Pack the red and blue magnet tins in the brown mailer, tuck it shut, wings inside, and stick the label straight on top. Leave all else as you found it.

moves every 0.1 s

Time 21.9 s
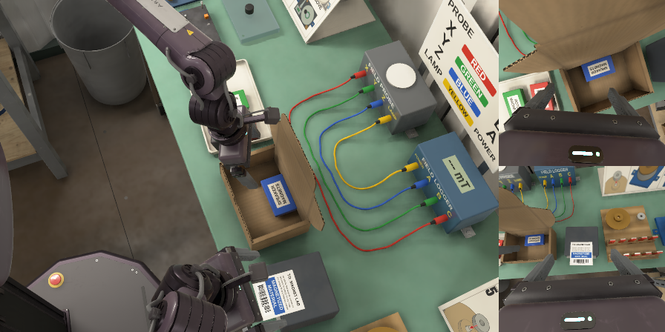C565 R510736303556580522536500407110e465666210 L505763374534594499495500400104e429670428

L476498535500533500500
L478499532500532500500
L486500527500532500500
L493502522500533500500
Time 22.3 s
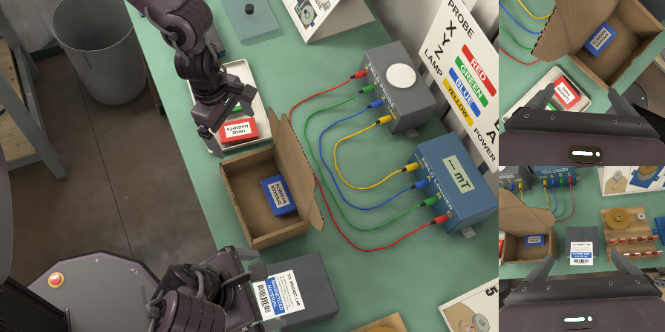C565 R510736303556580522536500407110e465666210 L495763390528594480442500418104e417663437

L499503517500533500500
L503503514500532500500e519494493
L504503512500531500500e524494490
L504502512500529500500
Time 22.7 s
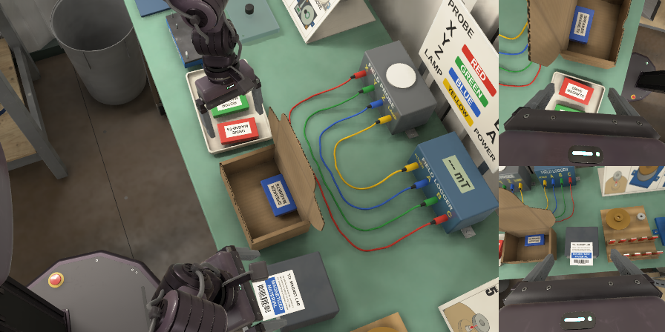C565 R510736303556580522536500407110e465666210 L496764397515594469410500456104e423660436

L502502509500522500500
L501501505501514500500
L500500502501507500500
L499499501
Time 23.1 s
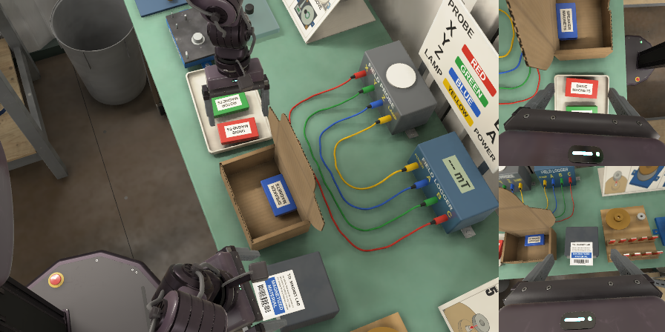C565 R510736303556580522536500407110e465666210 L497765400507594466402500478104e428659433

hold
hold
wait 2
L499500498
hold
